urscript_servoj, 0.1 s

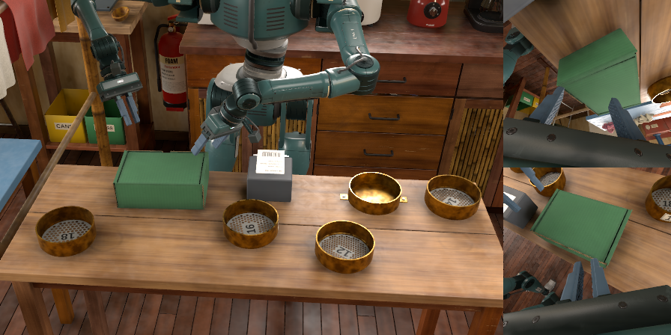R joints 53 90 -70 126 -91 39 -14, 398 -289 165, 42 44 -79, 72 -70 -1, 14. L joints 74 20 -85 88 -88 61 120, 456 -64 142, -6 -53 -85, 85 -47 23, 72. Torso joints 477. Base. Camera 1724 286 1010, -80 -14 -58, -18 98 1
servoj([0.9210, 1.5785, -1.2304, 2.1997, -1.5957, 0.6751, -0.2415]) # right
rq_move(224) # right
servoj([1.2891, 0.3468, -1.4906, 1.5334, -1.5302, 1.0616, 2.1012]) # left
rq_move(89) # left
set_torso([0.477])
set_base([0.000, 0.000, 0.0000])

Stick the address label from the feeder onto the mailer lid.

servoj([1.3466, 0.3615, -1.5585, 1.6458, -1.6203, 1.1302, 1.9627]) # left
